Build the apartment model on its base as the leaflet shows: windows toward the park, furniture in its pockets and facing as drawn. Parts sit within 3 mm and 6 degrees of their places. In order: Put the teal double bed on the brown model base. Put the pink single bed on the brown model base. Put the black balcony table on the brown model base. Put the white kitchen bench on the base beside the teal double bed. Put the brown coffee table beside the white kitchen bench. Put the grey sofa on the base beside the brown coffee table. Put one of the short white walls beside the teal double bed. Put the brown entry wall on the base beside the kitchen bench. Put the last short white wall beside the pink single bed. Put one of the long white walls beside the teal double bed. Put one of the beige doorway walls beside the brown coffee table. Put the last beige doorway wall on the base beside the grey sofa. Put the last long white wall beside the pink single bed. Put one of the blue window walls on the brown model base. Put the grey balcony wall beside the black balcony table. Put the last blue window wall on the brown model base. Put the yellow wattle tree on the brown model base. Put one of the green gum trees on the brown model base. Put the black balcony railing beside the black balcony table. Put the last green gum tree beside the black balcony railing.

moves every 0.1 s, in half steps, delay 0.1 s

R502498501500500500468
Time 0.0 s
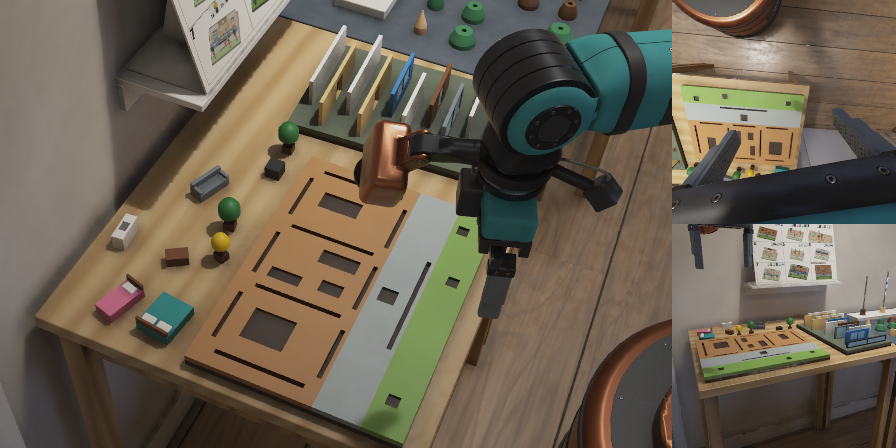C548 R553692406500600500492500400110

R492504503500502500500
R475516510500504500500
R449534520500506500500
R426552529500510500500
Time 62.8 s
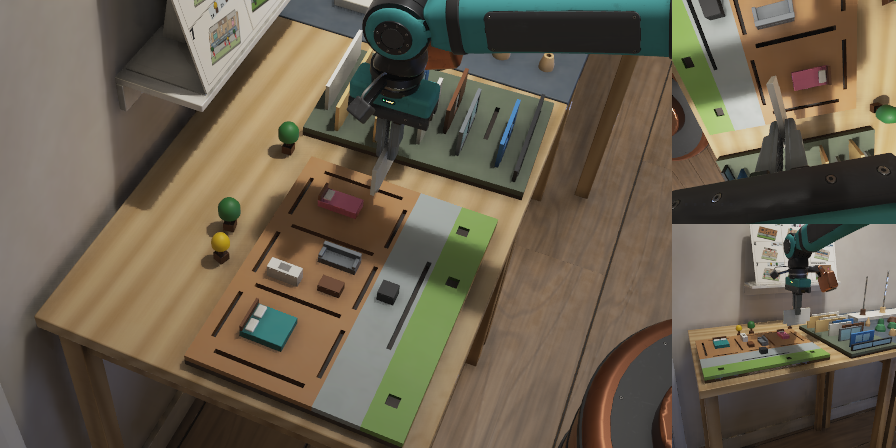C548 R530738487500600500407500537005

R401508400
R403508401
R403508401499502502500
R403508401
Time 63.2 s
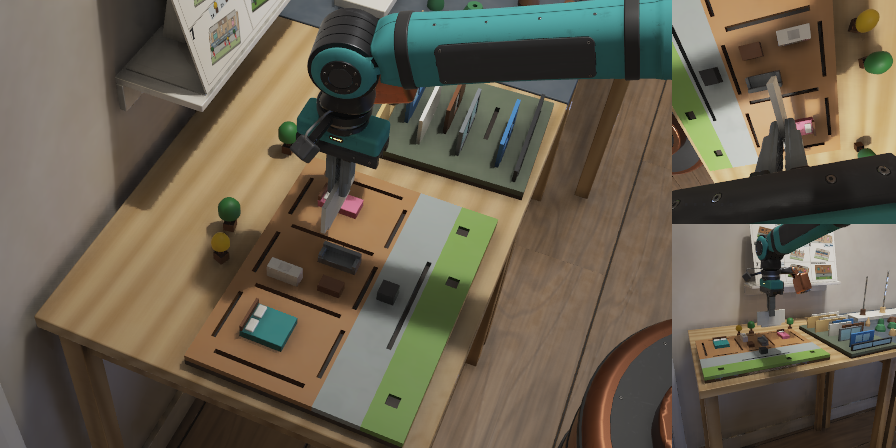C548 R513740470500600500407500537005

R403510401
R403510401
R404510403499502502500
R407512405
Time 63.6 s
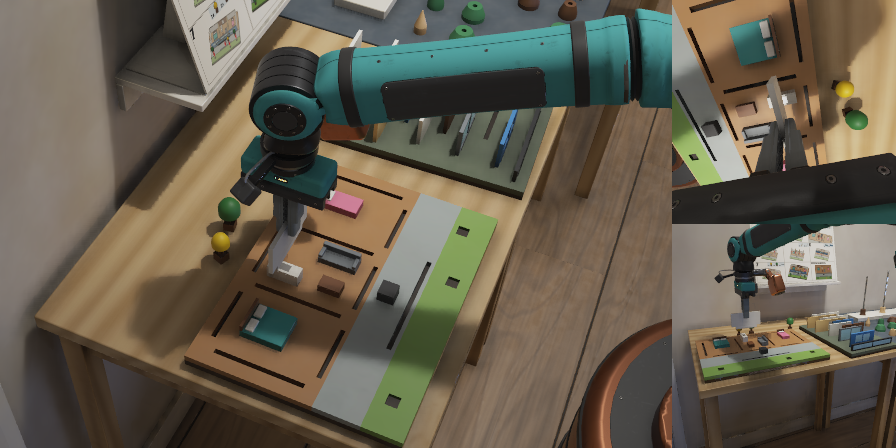C548 R494742452500600500407500538005

R418520417
R434530433
R457536458
R480538480
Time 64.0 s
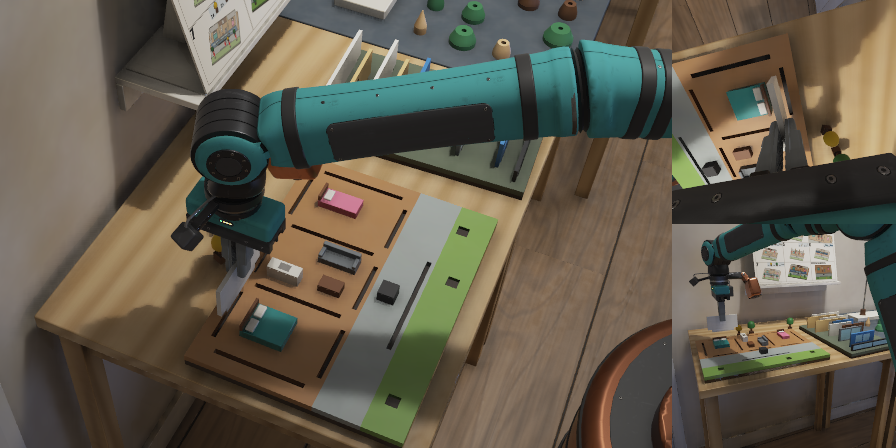C548 R483746440500600500408500538005

R497526495
hold
R502500501
hold
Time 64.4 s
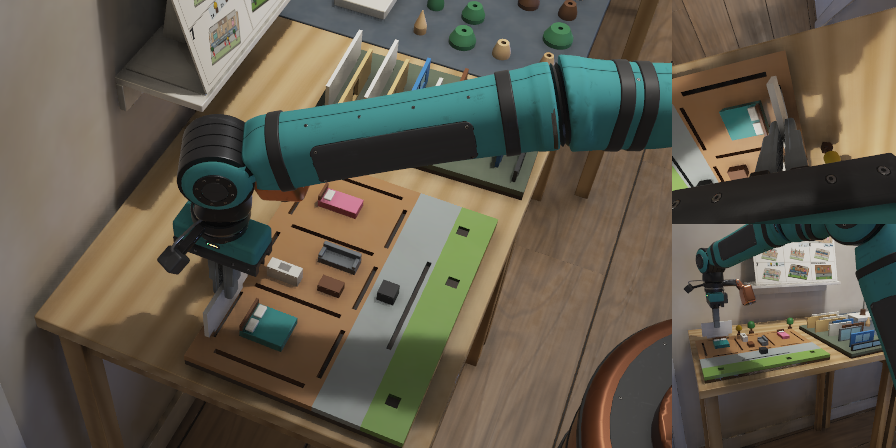C548 R481750438500600500408500538005

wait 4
R503496503
hold
hold
hold
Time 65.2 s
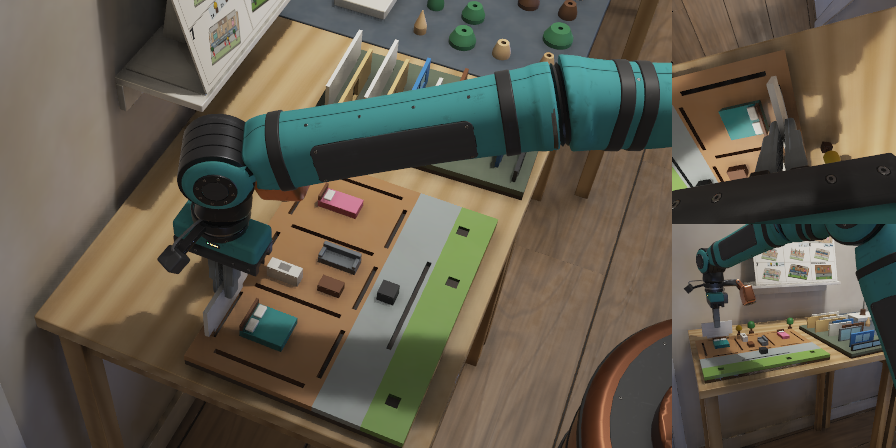C548 R481750439500600500408500538005

hold
R503504500
R503510500
R503514500
R502516501
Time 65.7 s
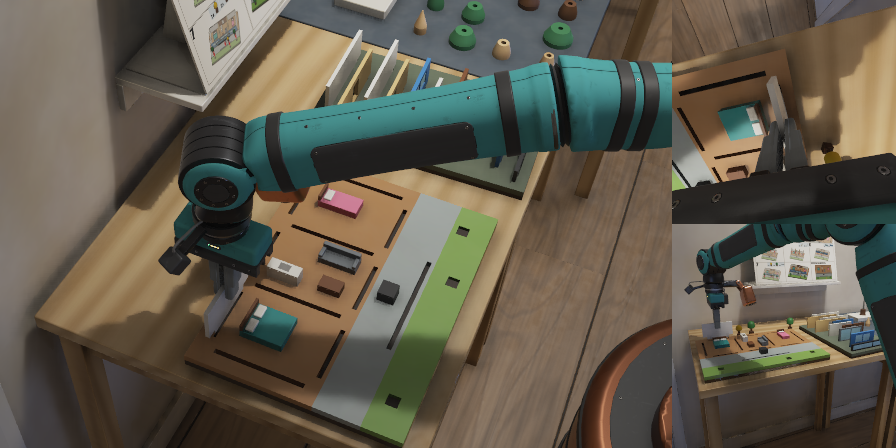C548 R481752439500600500408500538005

R502520501
R502520501
R502516501
hold
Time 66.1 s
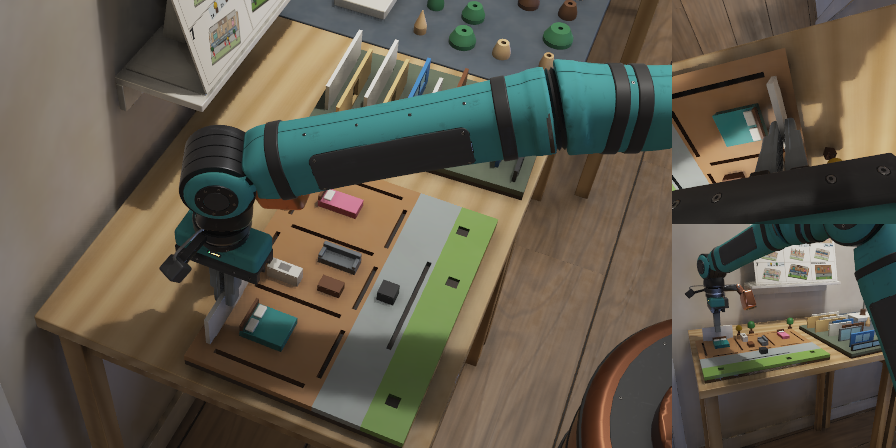C548 R481755439500600500408500538005

hold
R503502500500500500515
R503502500500500500513
hold
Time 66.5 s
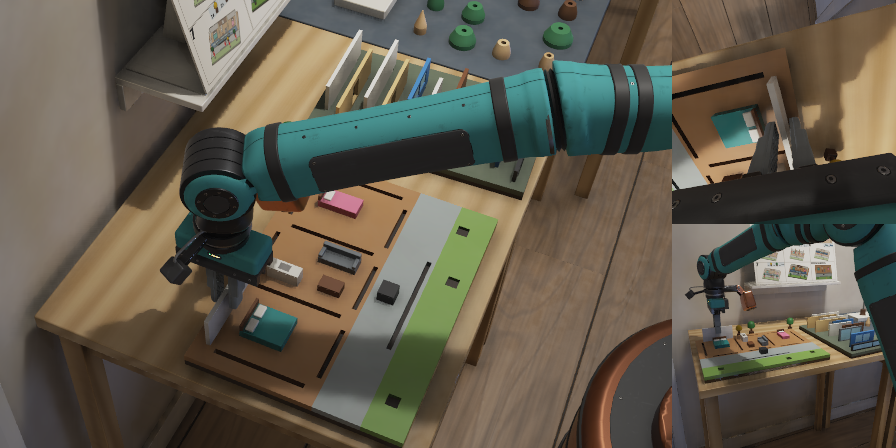C548 R482756439500600500408500538019

hold
R502492501
R500474500
R503454503
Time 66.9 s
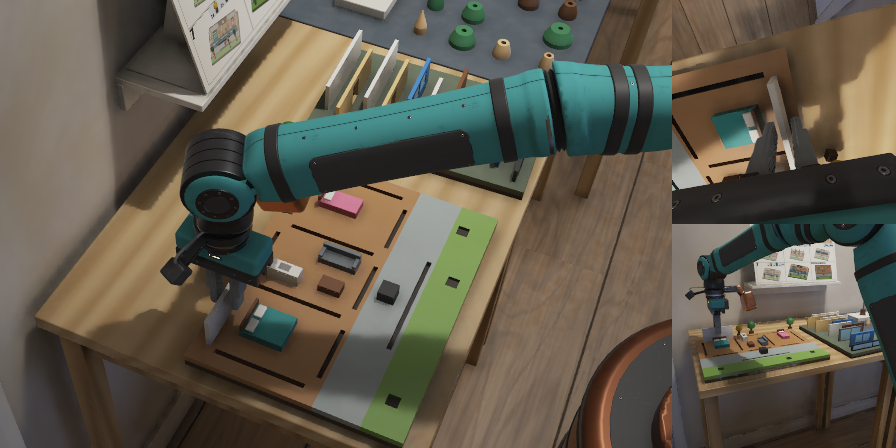C548 R481755439500600500408500538018

R515434516
R530430536
R553444564
R571466587
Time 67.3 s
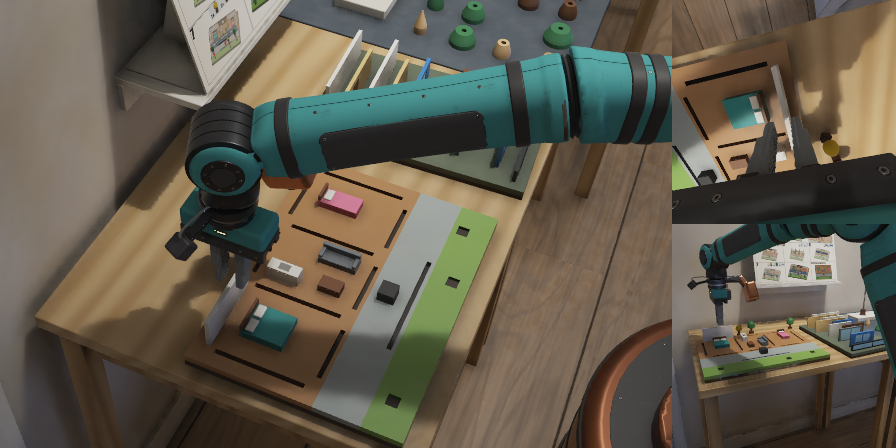C548 R485744444499600500408500538018

R585484601
R588494607501498498500
R589498608
R591500609
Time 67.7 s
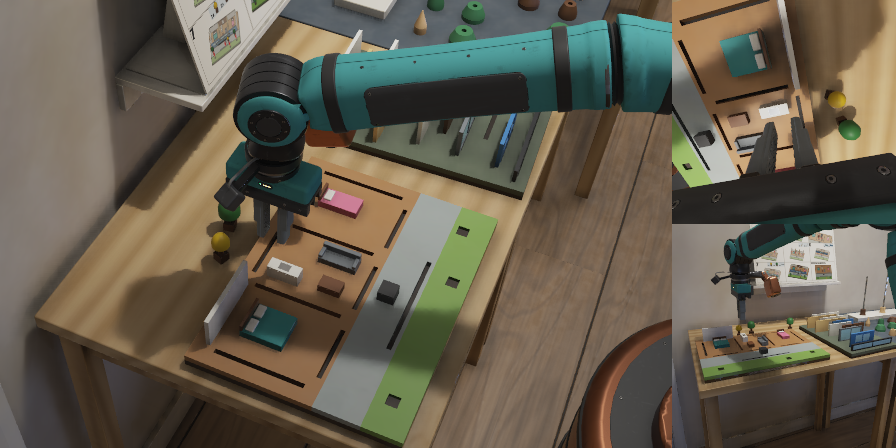C548 R501743464500600500407500538018

R591502609
R591502609500498500500
R591502609
R591502609
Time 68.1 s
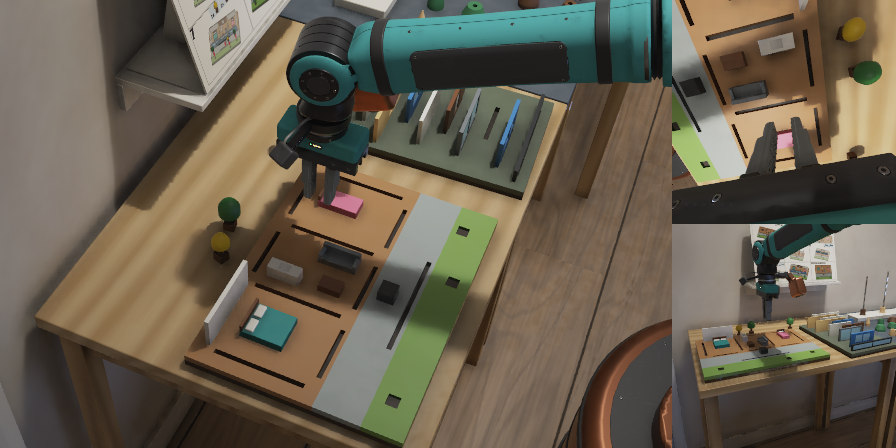C548 R514744480500600499407500537018

R589502608
R589502608
R589502608501498498500
R591502609
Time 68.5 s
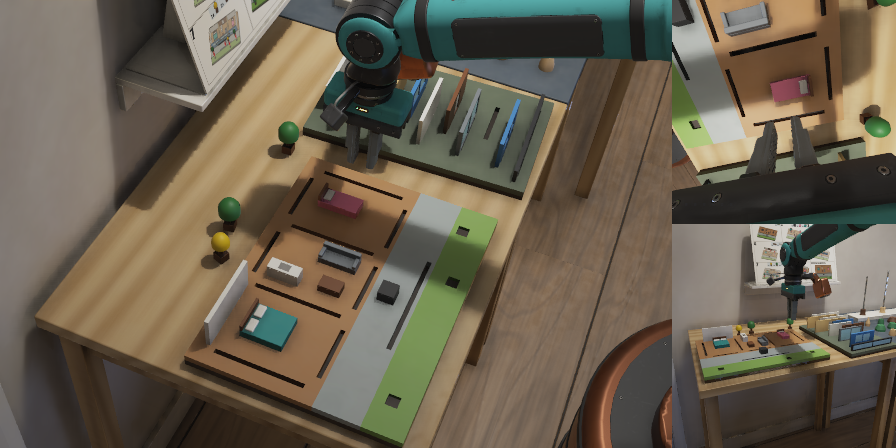C548 R529744498500600499407500536018

R591502609
R591502609503498500500
R589502608
R589502608
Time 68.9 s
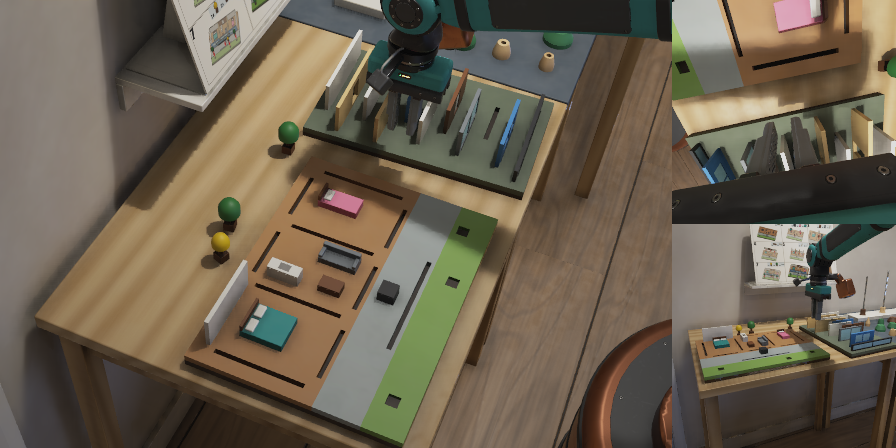C548 R544745517500600499406500535018

R588502607
R586504602
R575504591501498498500
R564506576
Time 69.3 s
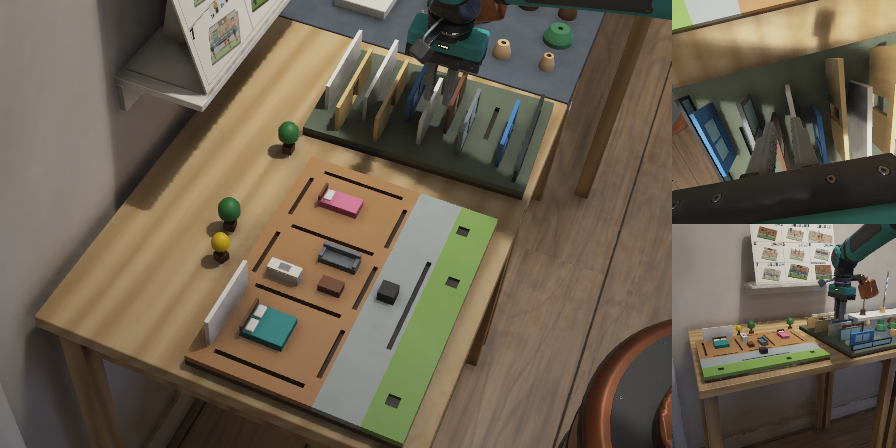C548 R559746536499600499406500535018

R549508557
R536510541
R520508523
hold
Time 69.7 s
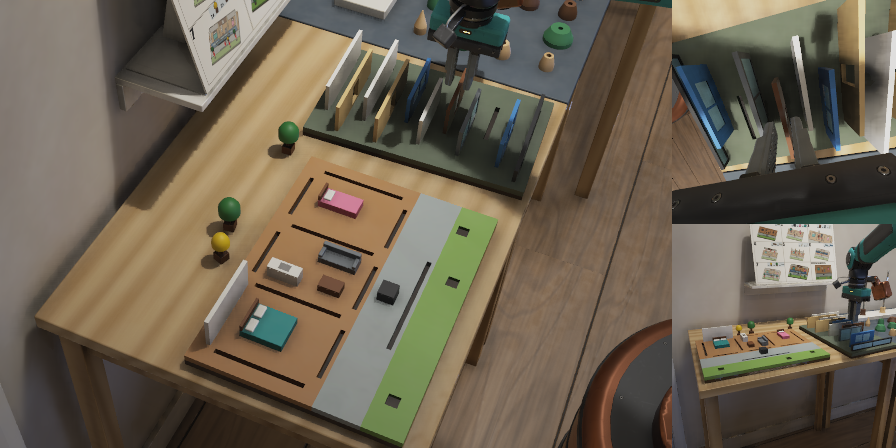C548 R565748543500600499406500534018

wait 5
R503496497
hold
hold
R500516497
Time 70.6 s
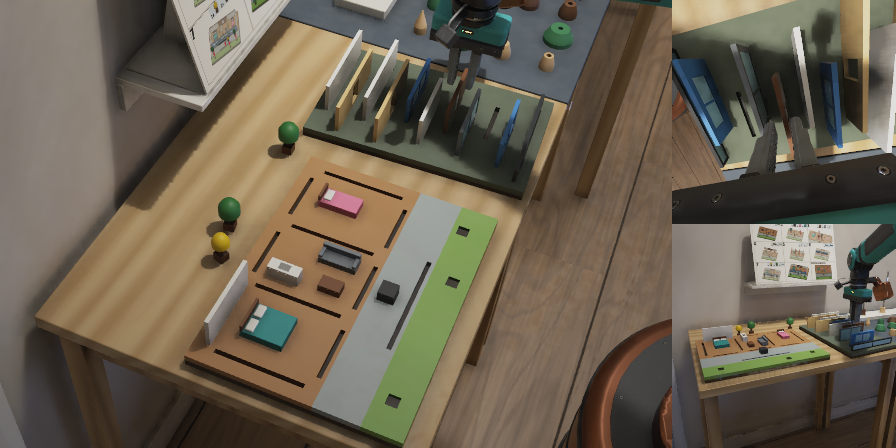C548 R565748543500600500406500534018

R498534499
R498542499
R500538497
hold
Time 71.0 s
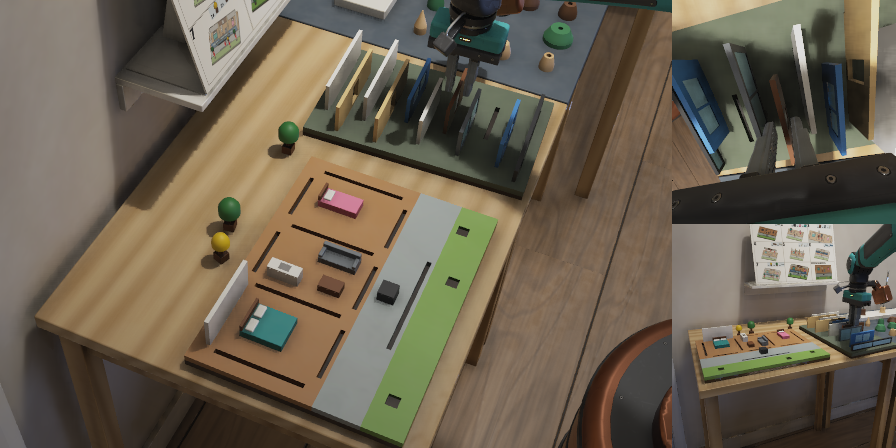C548 R565754543500600499406501534018

hold
R501500498501502498500
R501500498501502498482
hold
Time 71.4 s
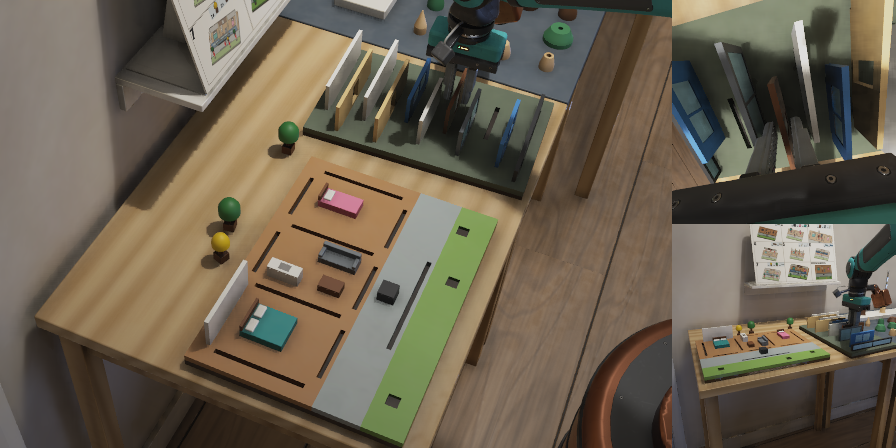C548 R565756543501600500406501535017

hold
hold
R501496498
R501482498
R501466498
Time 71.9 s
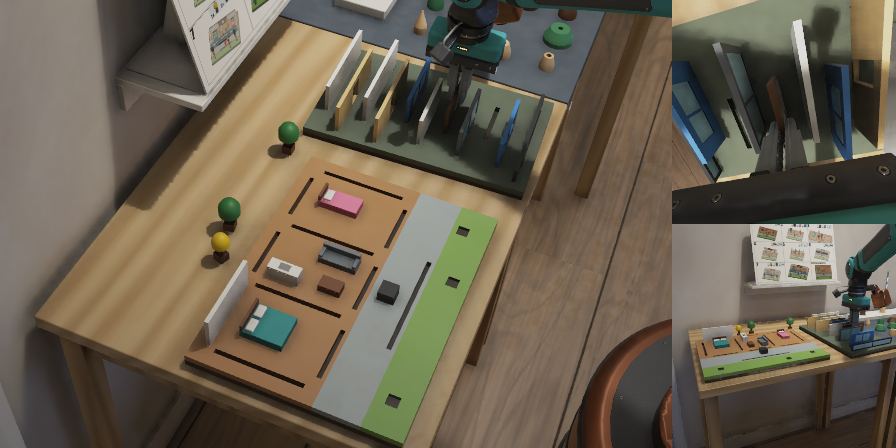C548 R565756543501600500406501535005

R501444498
R501432498
R500434494
R498446493
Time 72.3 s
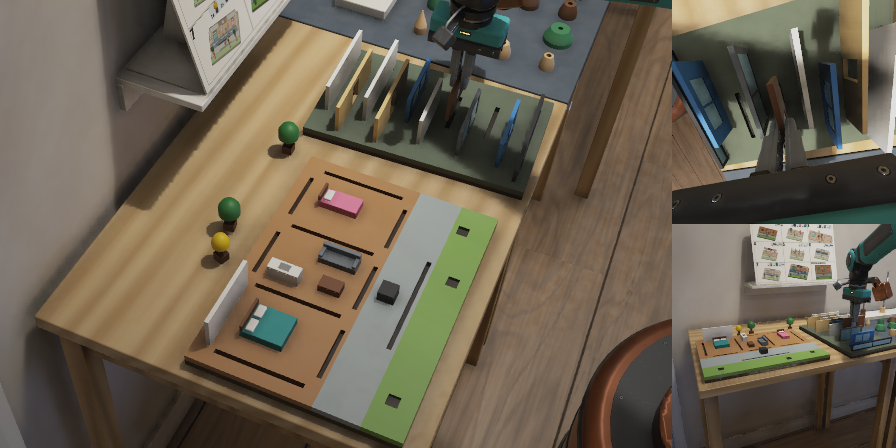C548 R565746543501600500406501535005

R497466495
R498482496
hold
hold
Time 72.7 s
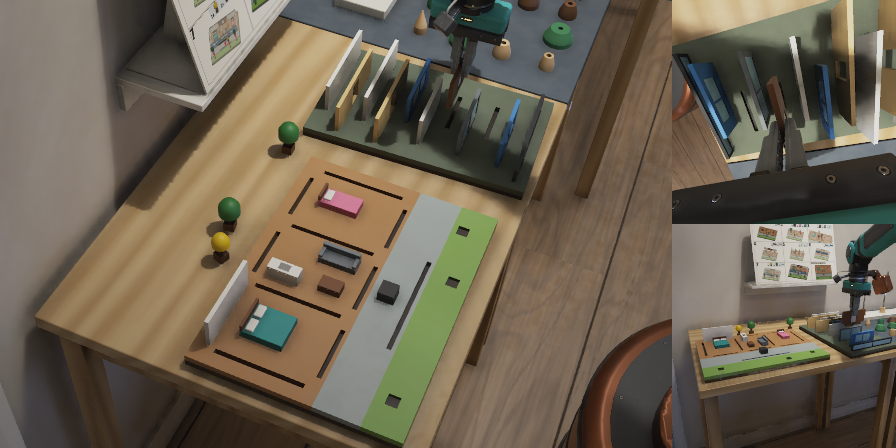C548 R564742543501600500406501535005

hold
R489482485
R475468471
R450462444
R431468423
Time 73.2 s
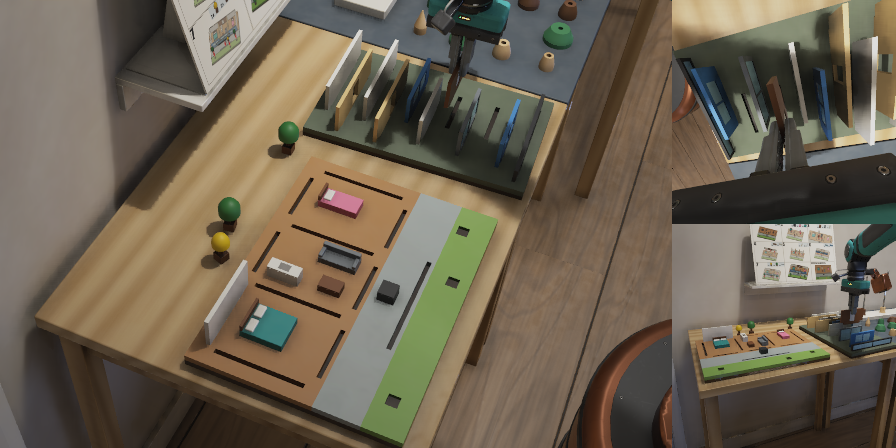C548 R561739540501600500406501535005

R416484407
R410494399499502502500
R408506398
R407512397
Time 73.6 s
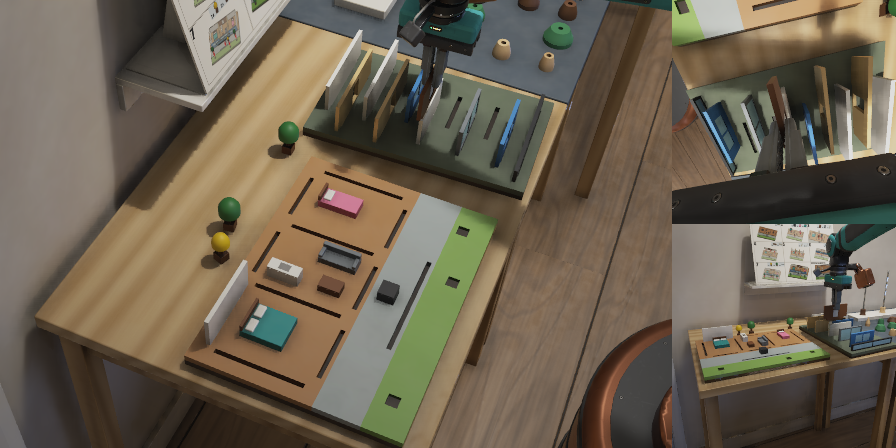C548 R547737525501600500407501536005

R408514398
R407514400499502502500
R407514400
R407516397
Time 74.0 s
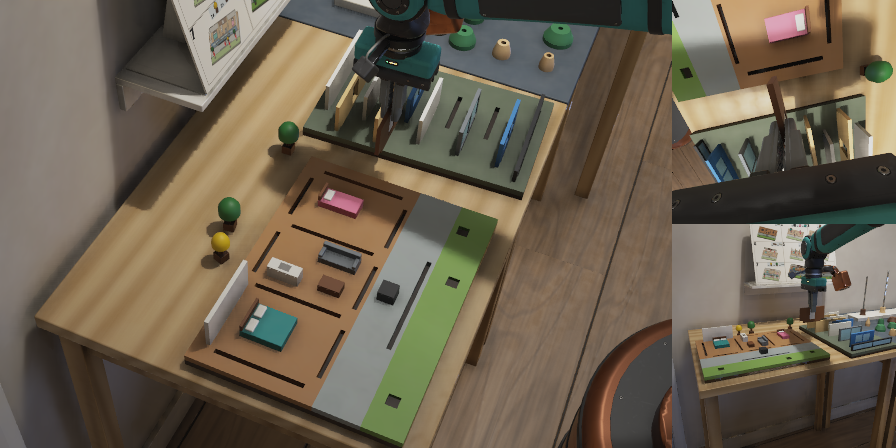C548 R532739508501600500407501536005

R407516397
R407516397499502502500
R408516398
R407516400
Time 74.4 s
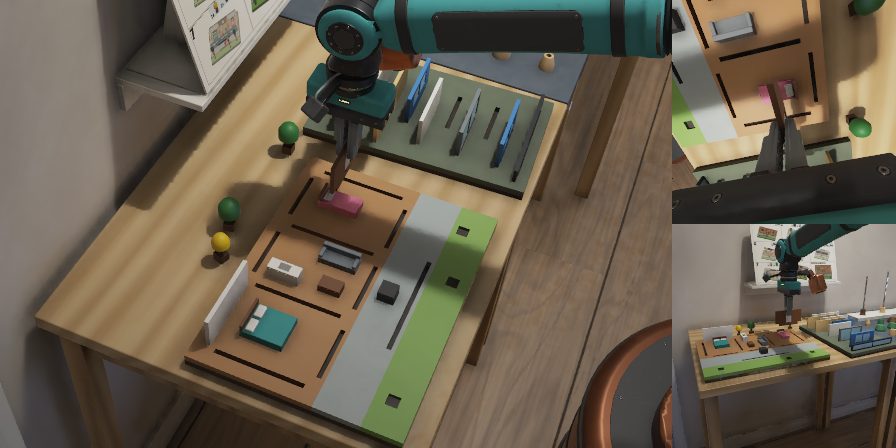C548 R516742491501600500407501537005

R410516402
R415518406499502502500
R427518419
R439518432
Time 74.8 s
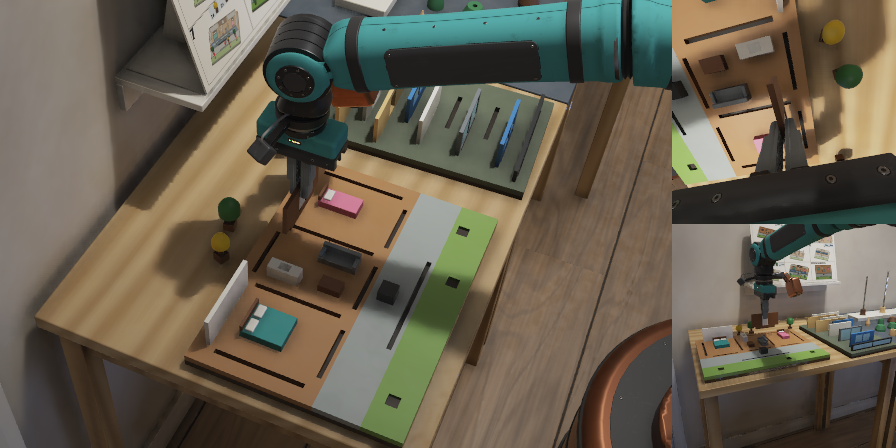C548 R501746474501600500408501538005

R457520452
R472522468
R486516483
hold
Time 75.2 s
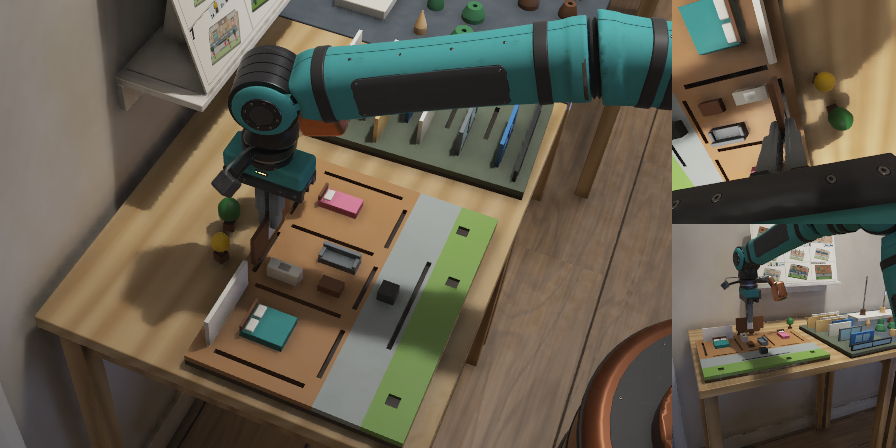C548 R493750466500600500408501538005

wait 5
R502498501
hold
hold
hold
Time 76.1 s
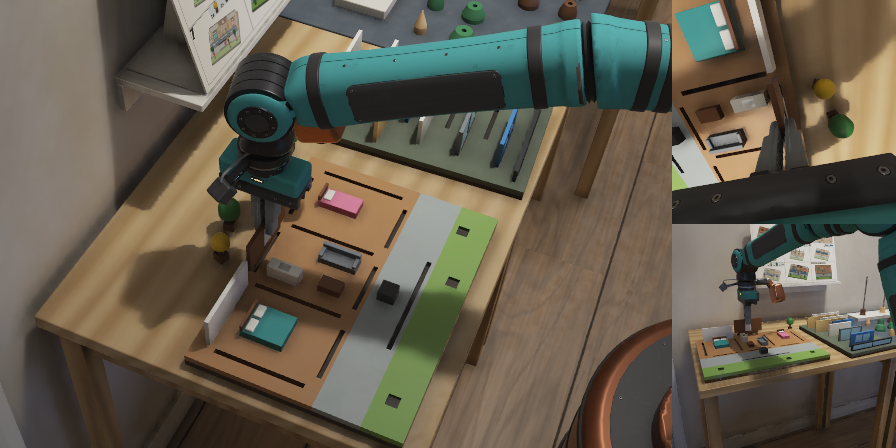C548 R493750466500600500408500538005

R503502500
R503508500
R503514500
R501516498
R501518498
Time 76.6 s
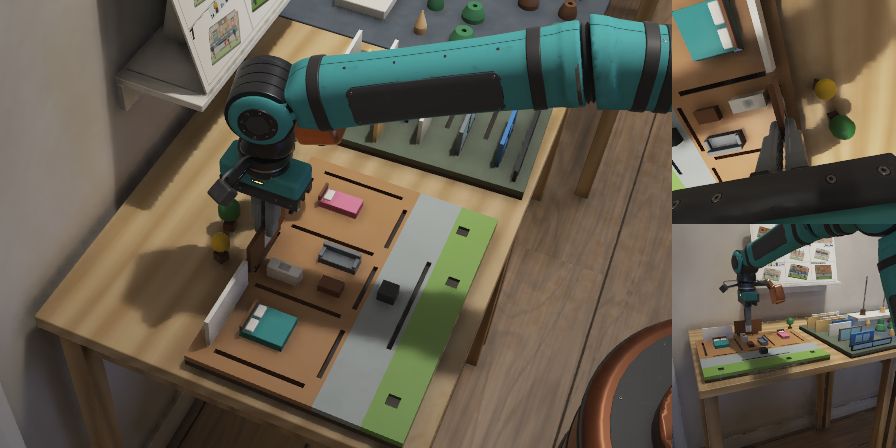C548 R493752466500600500408500538005

R501520498
hold
R502508501
hold
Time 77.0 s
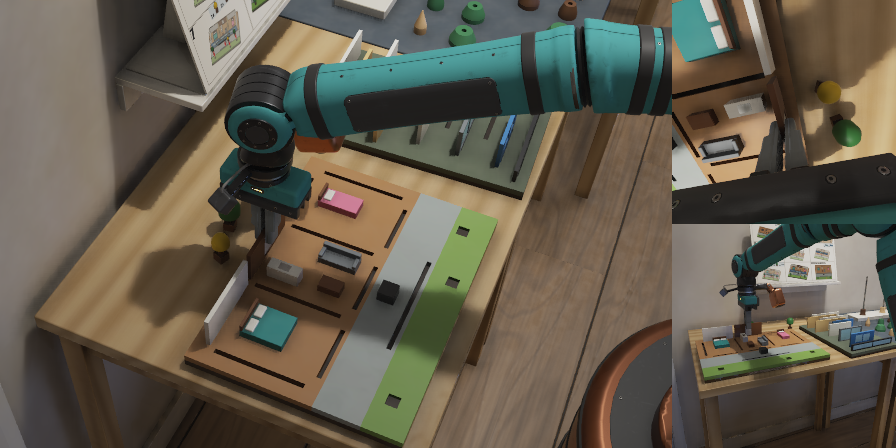C548 R493755466500600500408500538005

hold
R502502501500500500514
R503502500500500500513
hold
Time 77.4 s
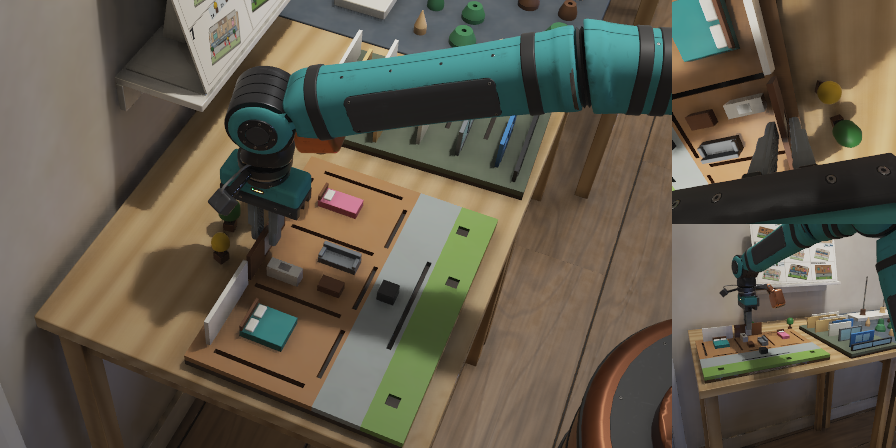C548 R493756466500600500408500538018

R501496498
R501484498
R500466500
R508446506
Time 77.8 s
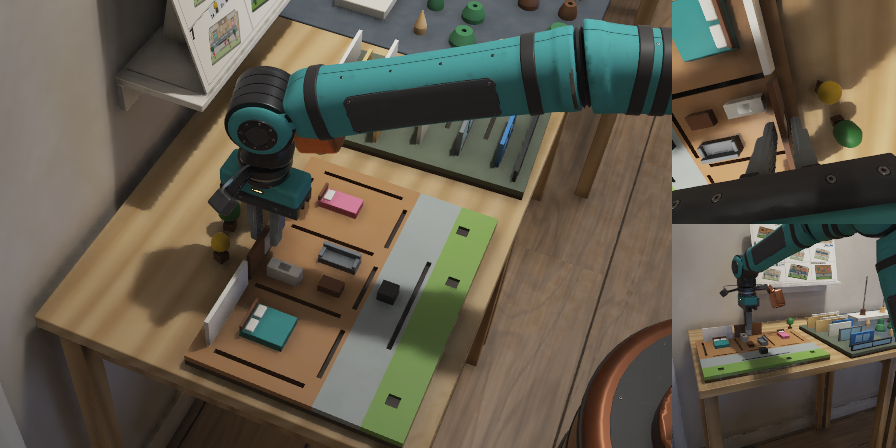C548 R493754466500600500408500538018

R520432520
R540436542
R561454568
R576476586500498500500
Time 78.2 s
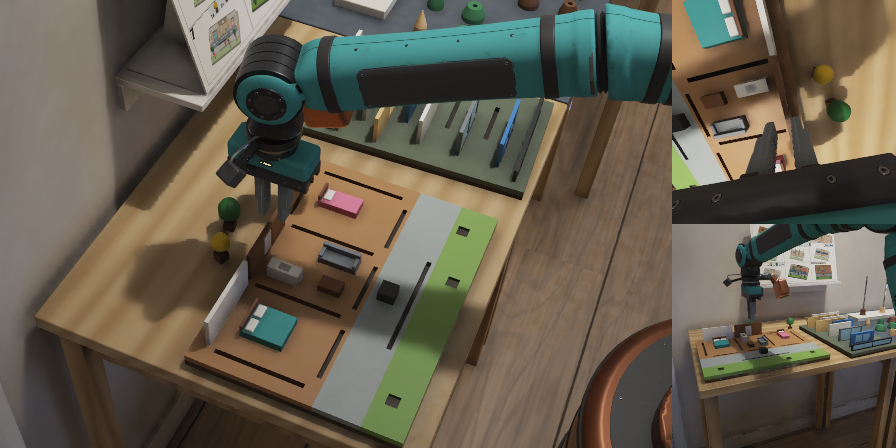C548 R498744472500600500408500538018

R586490597
R590498601
R590500601
R590502601501498498500
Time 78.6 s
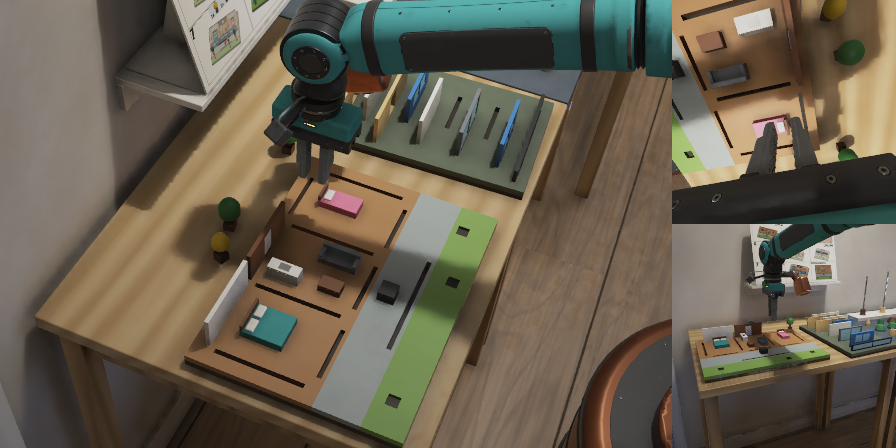C548 R512743489500600499407500538018

R590504601
R592506599
R590504601503498500500
R592504599
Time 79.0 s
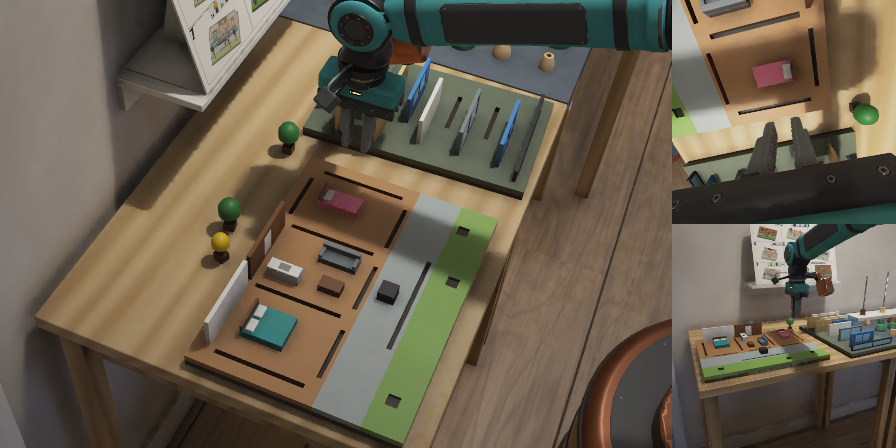C548 R527745506500600499407500537018

R590504601
R592504599
R589506597501498498500
R581506587
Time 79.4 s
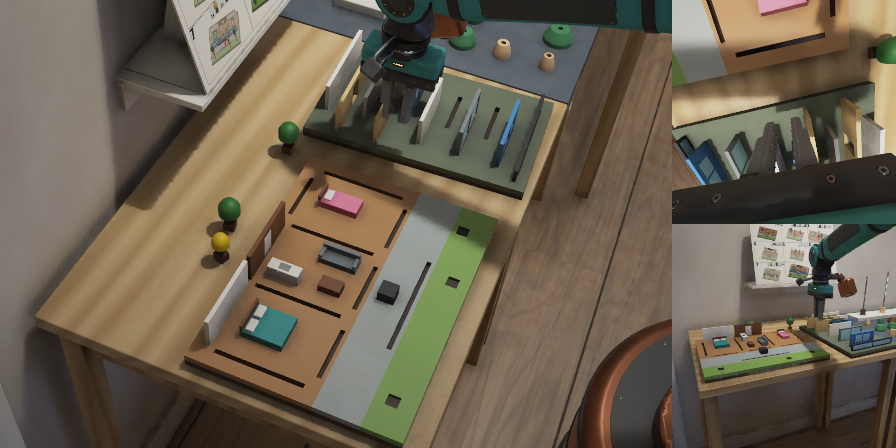C548 R542746523500600499407500536018

R569504577
R554506560502498501500
R542510544
R528510526
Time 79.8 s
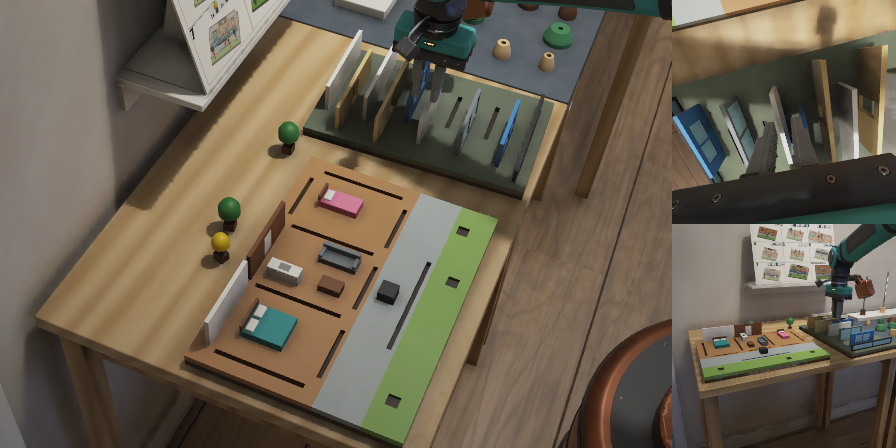C548 R553748536500600499406500534018

R514506515
hold
hold
hold
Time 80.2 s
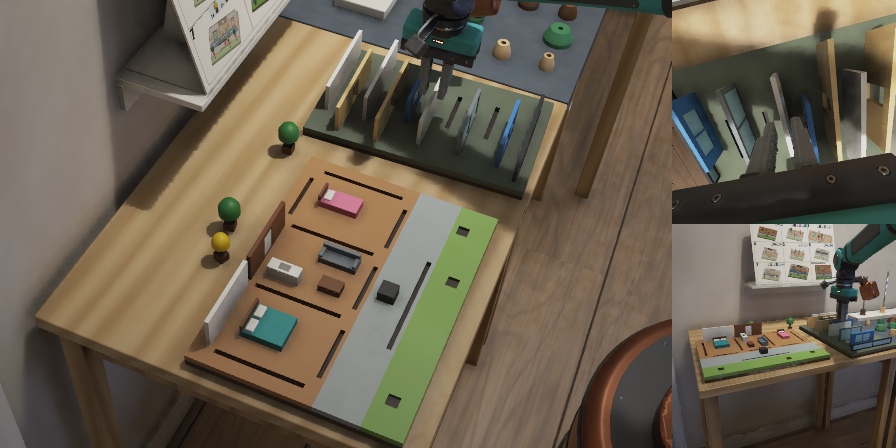C548 R554748537500600500406500534018

hold
hold
hold
R501496496
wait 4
R501516498
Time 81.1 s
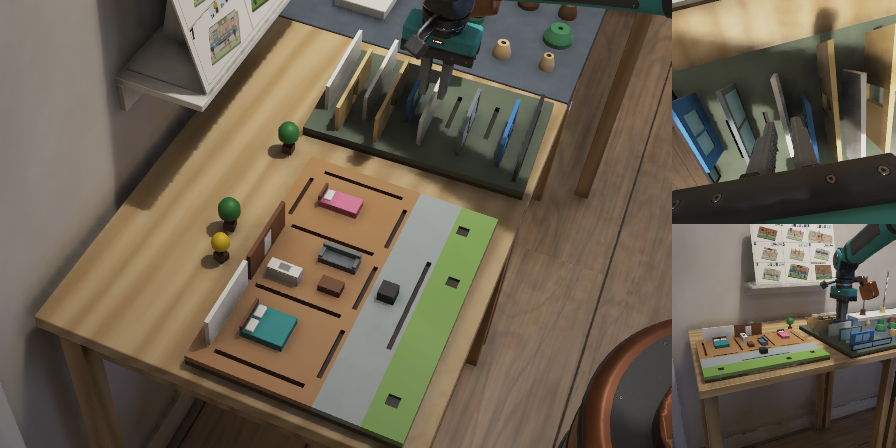C548 R554748537500600500406500534018

R501534498
R501542498
R503538497
R503522497
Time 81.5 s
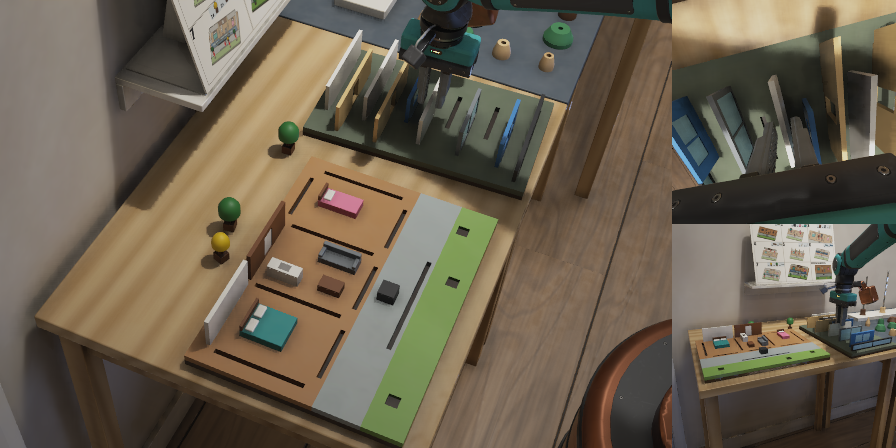C548 R554755537500600500406500534018

hold
hold
R501498498500500500482
hold
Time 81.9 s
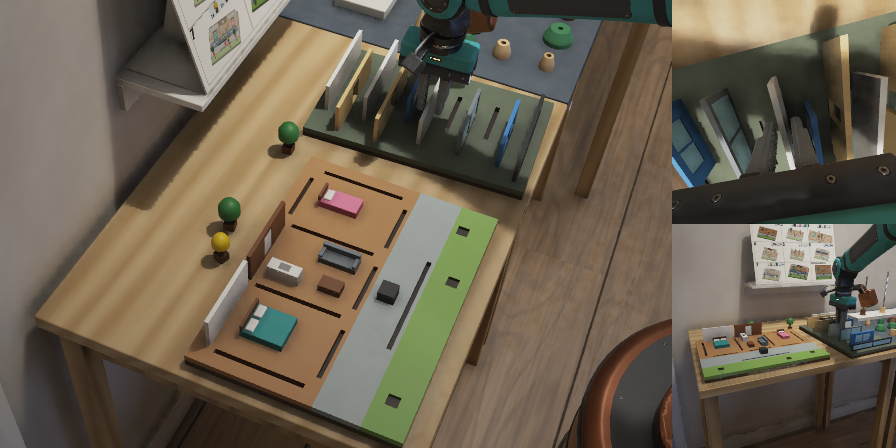C548 R554756537500600500406500534006

hold
hold
R501494498
R501482498
R501466498
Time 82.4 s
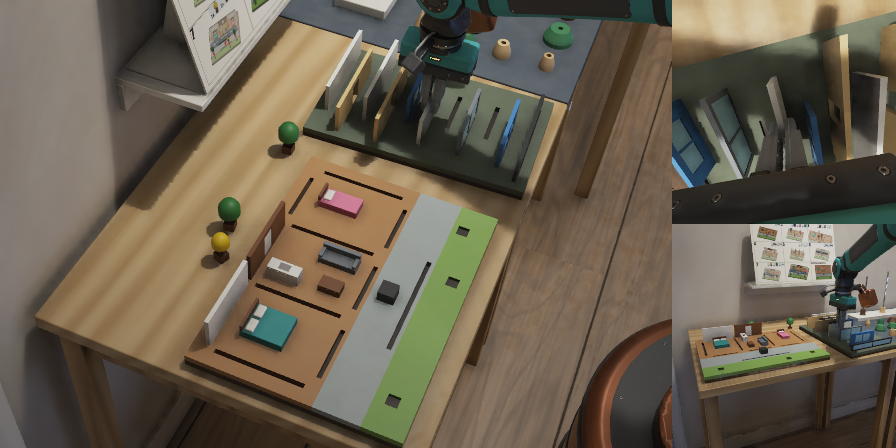C548 R554755537500600500406500534005

R501444498
R501432498
R498434496
R497446495
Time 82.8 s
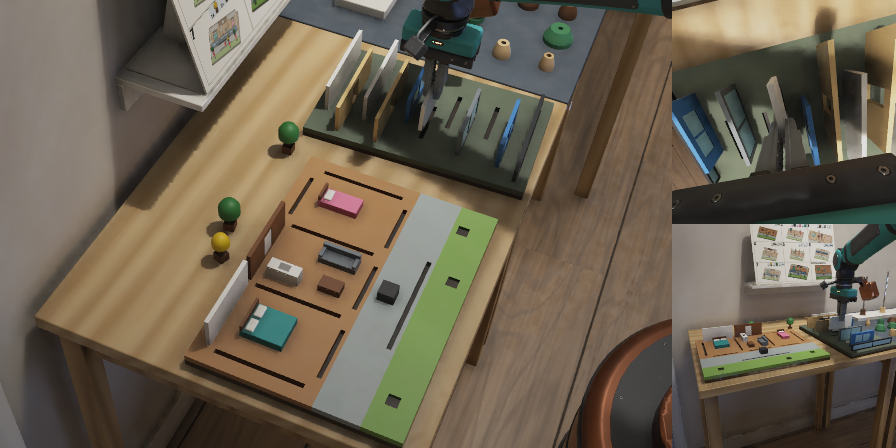C548 R554746537500600500406500535005

R497466495
hold
hold
hold
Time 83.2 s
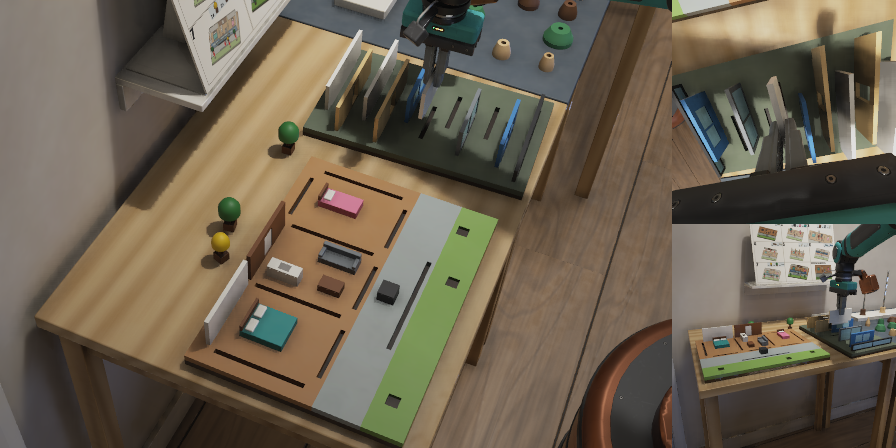C548 R553742536500600500406500534005

R490482487
R474468472500502500500
R448464450
R427470432500502500500
R410484421500502500500
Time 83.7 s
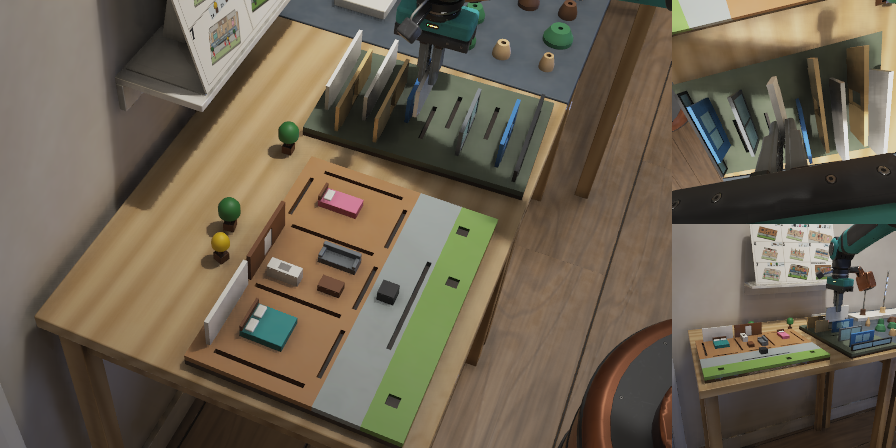C548 R548738531500600500406500535005

R402496414
R402506411500502500500
R402512411499502502500
R402516411499502502500
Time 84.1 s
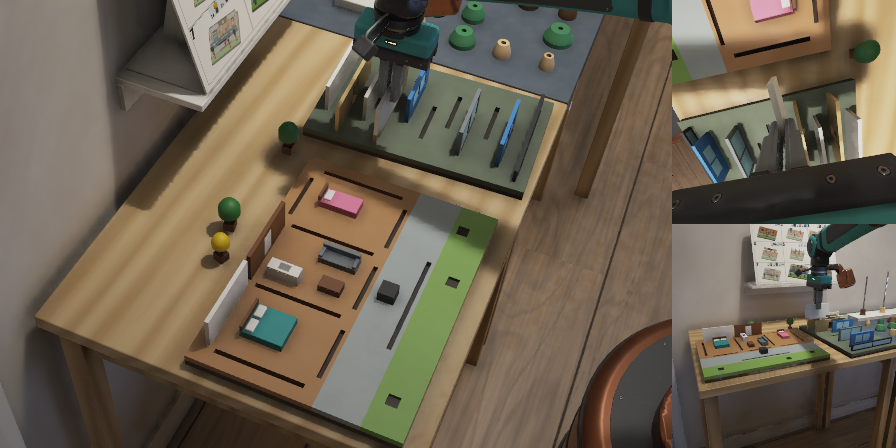C548 R531738517501600501407501536005

R402518411499502502500
R404520413499502502500
R408520416
R420528427499502502500
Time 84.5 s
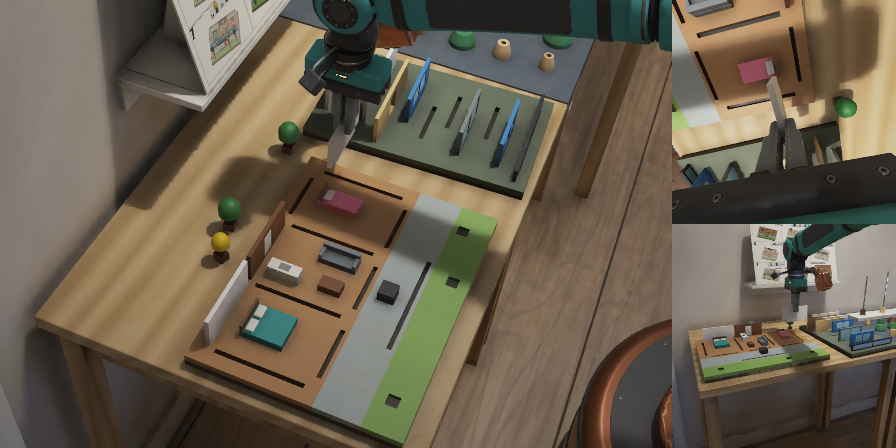C548 R515741502501600500407500538005

R436536440
R460542463
R482538482
R497524495
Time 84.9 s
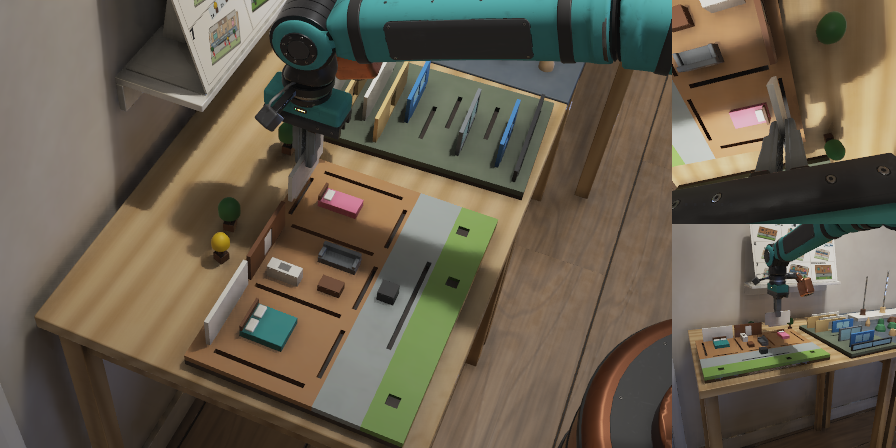C548 R504748493500600500408500538005

hold
hold
hold
R503504500
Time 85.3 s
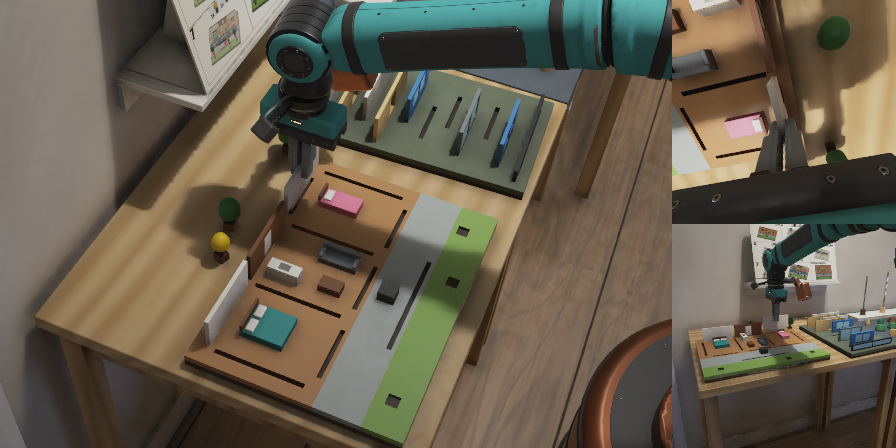C548 R504750493500600500408500538005

R503510500
R503514500
R501516498502502501500
R501518498
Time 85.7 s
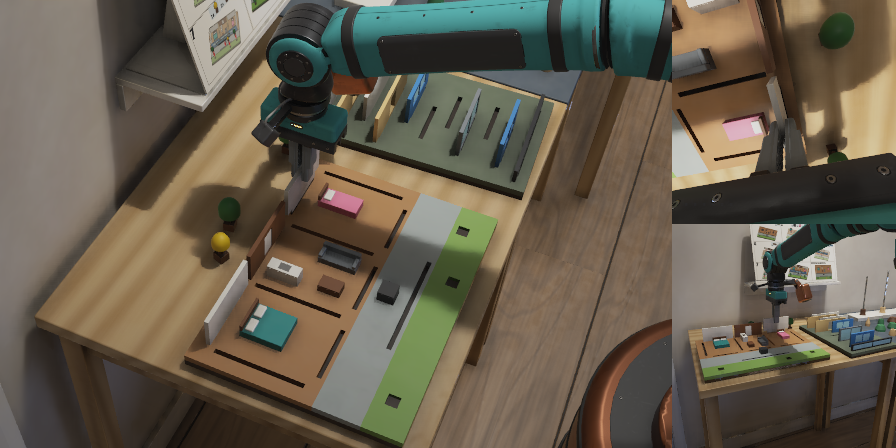C548 R504753493500600500408500539005

R501520498
R501514498
hold
hold
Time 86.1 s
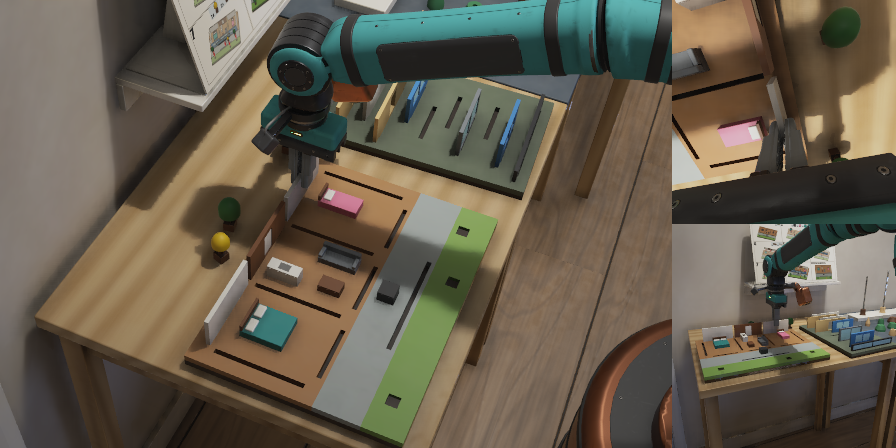C548 R504755493500600500408499539005

R501500498500500500514
R501500498500500500513
hold
hold
R501494498
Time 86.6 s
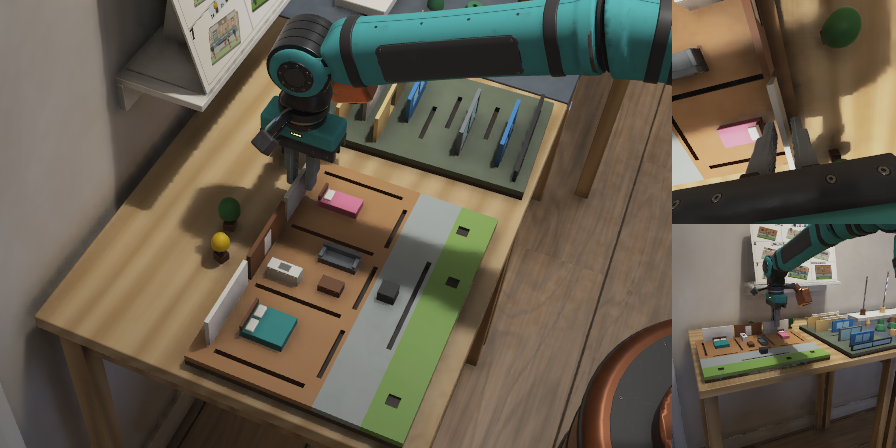C548 R504756493500600500408500539018

R501476498
R505456504
R516446524500498500500
R528448550
